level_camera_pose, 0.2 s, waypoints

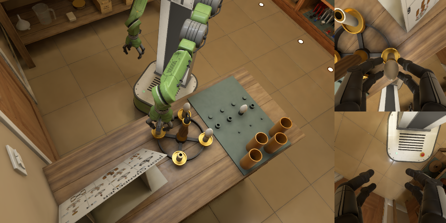R -106 1327 1139, 0 100 0, 92 0 -39, 70, tips 18 -43 147, 18 43 147, -18 43 147, -18 -43 147. L 54 1054 504, 0 100 0, -99 0 17, 30, tips 18 23 146, 18 -23 146, -18 -23 146, -18 23 147. Base. Camera 2029, 7 88 48, 100 -8 0
R473832535500600500592500461070t500500500i500500500m500500500r500500500 L513763376500600500401500517030t500500500i500500500m500500500r500500500 B500500500

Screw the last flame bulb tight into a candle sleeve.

L514757377500600500401500517030
